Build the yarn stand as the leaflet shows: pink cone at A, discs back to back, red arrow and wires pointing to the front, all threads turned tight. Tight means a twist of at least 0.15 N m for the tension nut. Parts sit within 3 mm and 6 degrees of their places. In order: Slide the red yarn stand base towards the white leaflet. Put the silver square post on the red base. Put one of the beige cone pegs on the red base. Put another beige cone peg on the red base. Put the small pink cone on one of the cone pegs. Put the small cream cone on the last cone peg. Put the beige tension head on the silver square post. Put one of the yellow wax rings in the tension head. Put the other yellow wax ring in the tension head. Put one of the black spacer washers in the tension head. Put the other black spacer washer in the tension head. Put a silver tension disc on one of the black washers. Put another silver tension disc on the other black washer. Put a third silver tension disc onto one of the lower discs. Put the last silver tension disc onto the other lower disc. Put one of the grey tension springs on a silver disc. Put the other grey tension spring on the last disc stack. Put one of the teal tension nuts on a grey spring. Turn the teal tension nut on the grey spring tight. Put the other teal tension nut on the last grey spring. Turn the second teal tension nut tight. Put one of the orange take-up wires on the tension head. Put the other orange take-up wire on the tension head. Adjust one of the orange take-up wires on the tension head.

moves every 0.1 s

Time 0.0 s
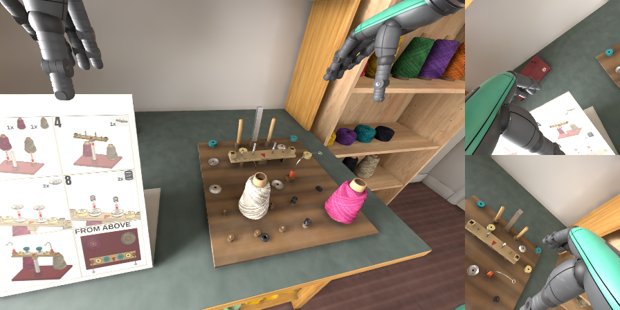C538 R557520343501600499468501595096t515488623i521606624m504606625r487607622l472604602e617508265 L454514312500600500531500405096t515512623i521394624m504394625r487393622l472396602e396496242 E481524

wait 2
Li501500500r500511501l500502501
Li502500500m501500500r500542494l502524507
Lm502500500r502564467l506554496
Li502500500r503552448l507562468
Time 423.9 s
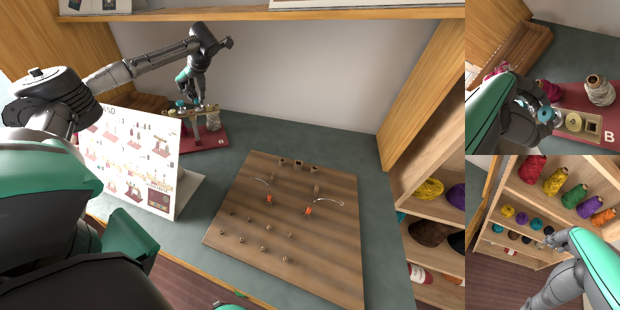C542 R621518235500600500561501579096t515488623i521606624m504606625r487607622l472604602e603526153 L467572405500600501572501430019t515469623i524435625m506435624r490460561l479461555e423533328 E537538

Lr500500497l500500498
hold
Lr500499497l500500498
L500499500500503500500
L500499499500506500500
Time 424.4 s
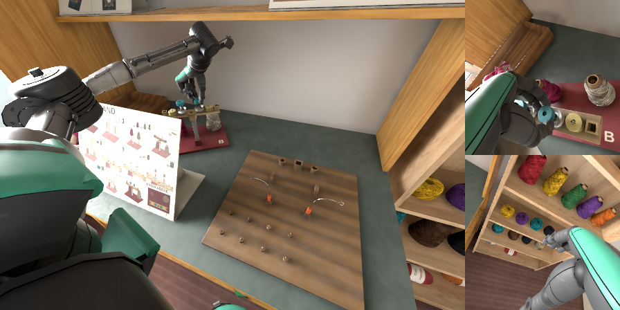C542 R621518235500600500561501579096t515488623i521606624m504606625r487607622l472604602e603526153 L467572405500600500571501430019t515469623i524435625m506435624r491459558l479461553e423533328 E537538

L500499499500511500500r499499499l500499499
L501499499500516500500
L500499500500519500500
L500499500500521500500t500472489m500513495r500499499l500499499
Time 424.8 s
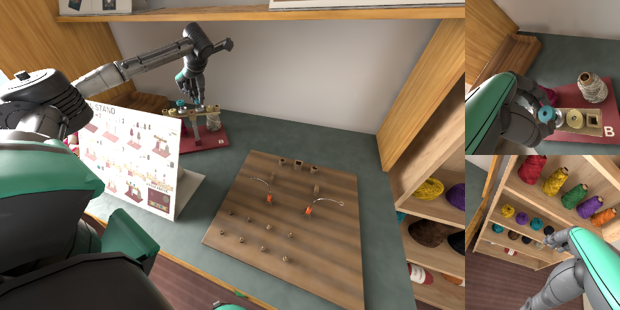C542 R621518235500600500561501579096t515488623i521606624m504606625r487607622l472604602e603526153 L467573405499600500556501417019t518469624i524435625m506437624r490459557l479460552e418533325 E537538

L500499500500522500500
L500499500500521500500
L501499499500516500500t496472489m500511495r500499499
L501499499500511500500
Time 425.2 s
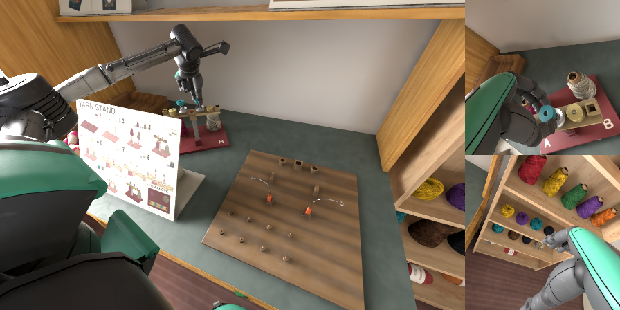C542 R621518235500600500561501579096t515488623i521606624m504606625r487607622l472604602e603526153 L467573405499600500532500405018t520469624i524434625m506437625r490458556l478459551e413533322 E537538

L501499500500508499500
L501499500500508499500t495472489l500499500
L500499500500508500500
L500500500500499500500t494472488
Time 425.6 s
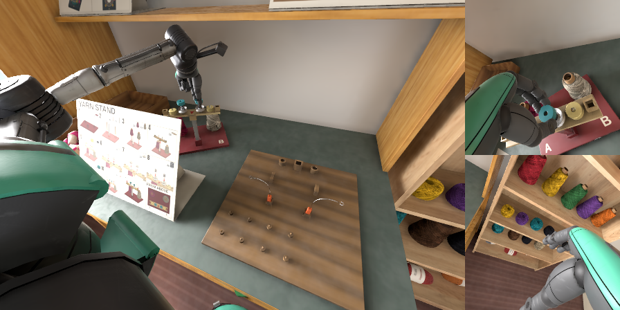C542 R621518235500600500561501579096t515488623i521606624m504606625r487607622l472604602e603526153 L467573405499600500522500402019t520469624i523434625m506437625r490457556l478458551e411533321 E537538

hold
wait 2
Lt494472488
hold
L500499500500500500500
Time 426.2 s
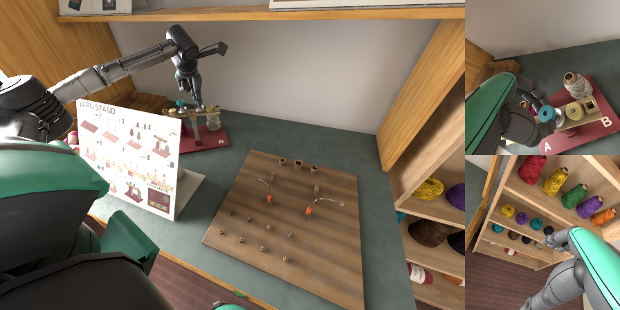C542 R621518235500600500561501579096t515488623i521606624m504606625r487607622l472604602e603526153 L467573405500600500526500404019t518469624i523434625m506437625r490457556l478458551e412533321 E537538

L501499500500499500500
L501500500500498500500t493472488
L501500500500497500500
L500499500500496500500
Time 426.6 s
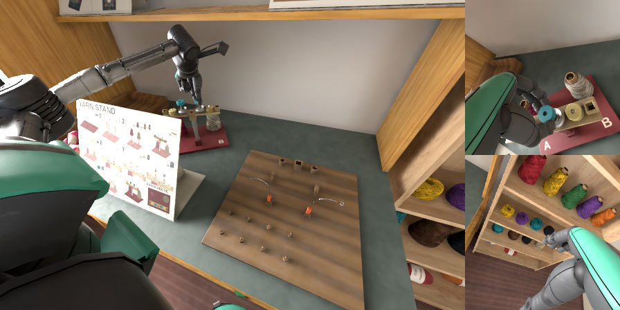C542 R621518235500600500561501579096t515488623i521606624m504606625r487607622l472604602e603526153 L467573405500600500530500404019t517469624i524434625m506436625r490457556l478458551e413533322 E537538

L500499501500495500500
L500500501500495500500
L500500501500495500500
L500500501500495500500
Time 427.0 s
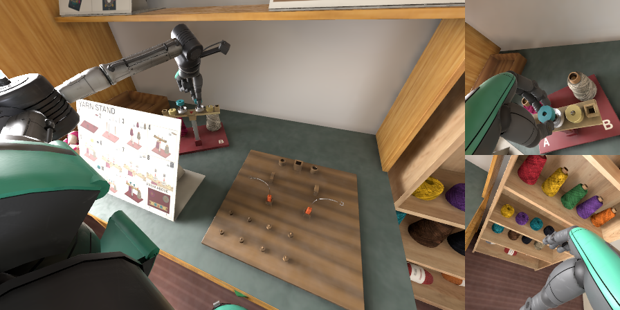C542 R621518235500600500561501579096t515488623i521606624m504606625r487607622l472604602e603526153 L467573405500600500537500407019t515469624i524435625m506435625r490457556l478458551e414533323 E537538

L500500501500495500500
L500500500500495500500
L500500500500496500500
L500500500500495500500
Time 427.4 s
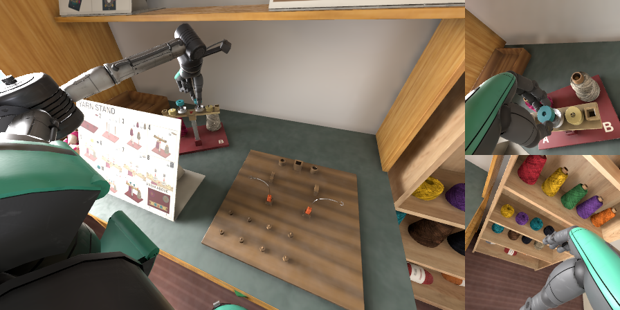C542 R621518235500600500561501579096t515488623i521606624m504606625r487607622l472604602e603526153 L467573405500600500544500410019t513469623i524435625m506435625r490457556l478458551e415534324 E537538

L500500501500495500500t499473489m499514494
L500500501500495500500
L500500501500495500500
L500500501500495500500
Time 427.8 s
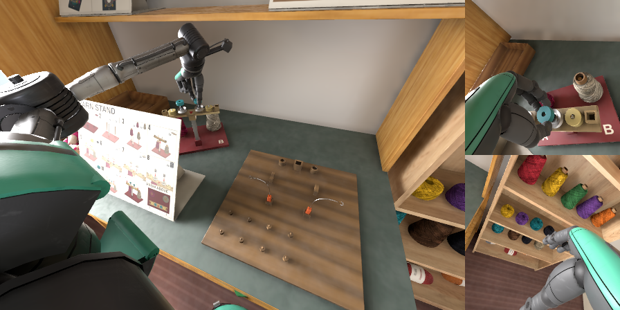C542 R621518235500600500561501579096t515488623i521606624m504606625r487607622l472604602e603526153 L467573405500600500551501414018t511469623i524436625m505435625r490457556l478458551e417534325 E537538

L499500500499495500500t502473489i498514495
L499500500499496500500
L500500500500496500500
L500500501500497500500
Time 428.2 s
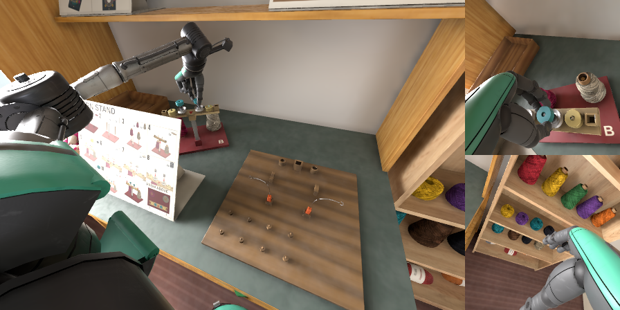C542 R621518235500600500561501579096t515488623i521606624m504606625r487607622l472604602e603526153 L467573405500600500556500417018t511469623i524436625m505435625r490457556l478458551e419534326 E537538

L500500500500497500500t504473489m500515493
hold
L500500500
Lt505473489
hold
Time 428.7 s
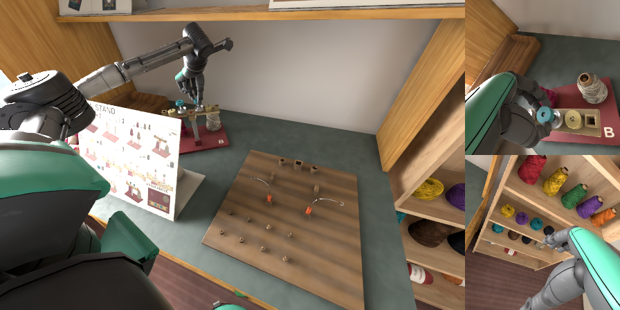C542 R621518235500600500561501579096t515488623i521606624m504606625r487607622l472604602e603526153 L467573406500600500559500419018t511469623i524436625m506435625r490457556l478458551e420534326 E537538

hold
L500499501500497500500t506473489
L499499502500494500500
L500499502500492500500
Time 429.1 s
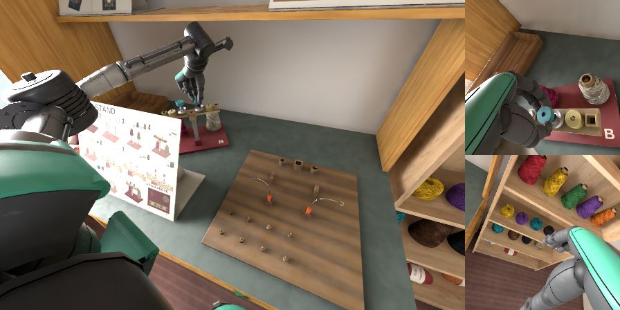C542 R621518235500600500561501579096t515488623i521606624m504606625r487607622l472604602e603526153 L467572406500600500563500422018t512469623i524436625m506435625r490457556l478458551e421534327 E537538

L500500502500493500500
L500500501500495500500t506472489m500514494
hold
hold
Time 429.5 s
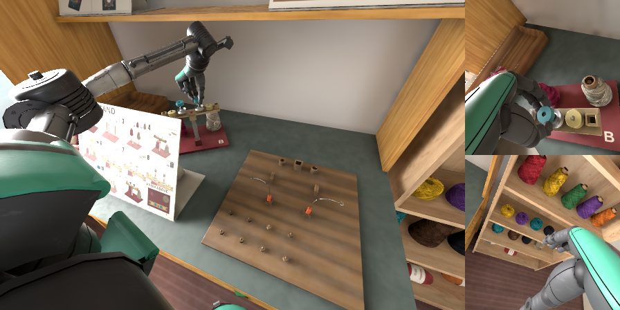C542 R621518235500600500561501579096t515488623i521606624m504606625r487607622l472604602e603526153 L467573406500600500567500426018t512469624i524436625m506435625r490457556l478458551e422534328 E537538

hold
Lt503484495i498508498m500508497
Lt500498500i500501500m500501500
Lt500501500i500499500m500499500
Lt500501500i500499500m500498500
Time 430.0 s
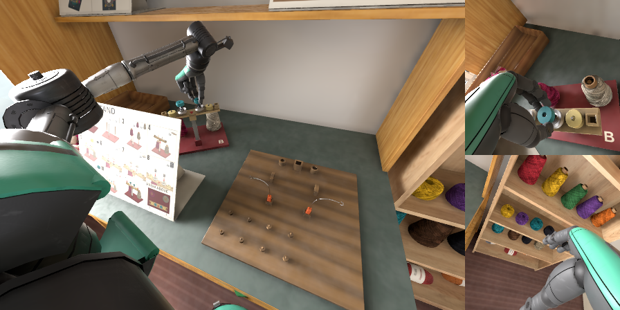C542 R621518235500600500561501579096t515488623i521606624m504606625r487607622l472604602e603526153 L467572406500600500567500426022t512471624i524435625m506434625r490457556l478458551e422534328 E537538

Lt500501500i500498500m500498500
Lt500502500i500497500m500498500
Lt501508500i500492500m500493500r500501502l500501501
Lt502507500m500494500r500502506l501502505
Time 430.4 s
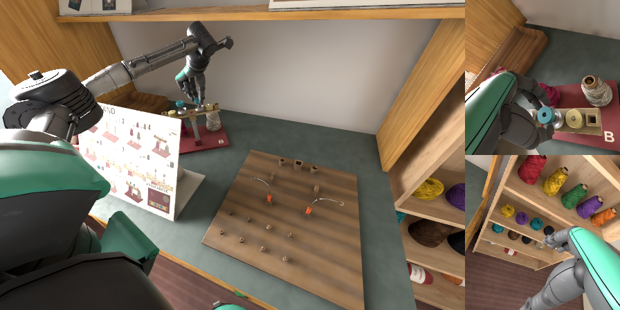C542 R621518235500600500561501579096t515488623i521606624m504606625r487607622l472604602e603526153 L467573406500600500567500426032t513476624i524429625m506429625r490458557l478458552e423534328 E537538

Li500496500m500497500r500501505l500502503
Lt502502500r500501503l501502505
L500497500r500502503l500500503
L500492500r500502504
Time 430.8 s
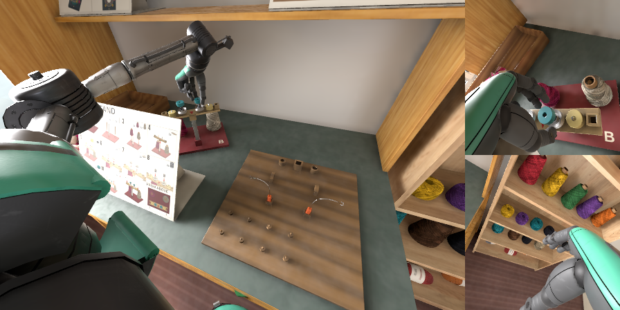C542 R621518235500600500561501579096t515488623i521606624m504606625r487607622l472604602e603526153 L467572407500600500567500426037t515479624i524427625m506428625r490460562l478460557e423534328 E537538

L500487500l500500502
L500485500m500499500l501501502
L500487500r500499501
Lr500499501
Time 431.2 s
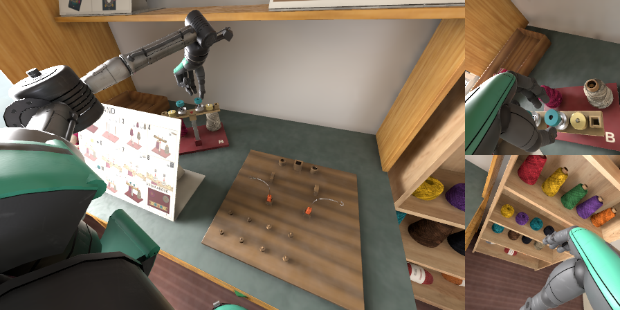C542 R621518235500600500561501579096t515488623i521606624m504606625r487607622l472604602e603526153 L467567407500600500567500426037t515479624i524427625m506427625r490460565l479461559e423533328 E537538

Lr500499501
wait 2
Li500499501
Lt500507501i499492502m500496501r500500503l500500501
Lt500518502i498483502m499485502r499501521l501503511
Lt500527500i497474499m498475501r497478548l499493536
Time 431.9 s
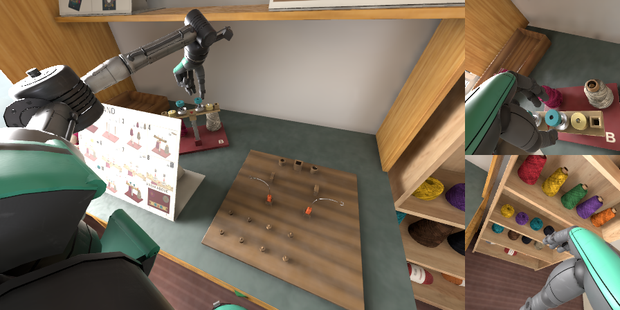C542 R621518235500600500561501579096t515488623i521606624m504606625r487607622l472604602e603526153 L467567407500600500567500426051t515486625i523419627m506422626r490461571l479462562e423533328 E537538

Lt500526498i498476497m498475500r496445552l495462547
Li499484497m499481498r498440534l491435531
Lr500458509l493445510
Lr501479498l498470495
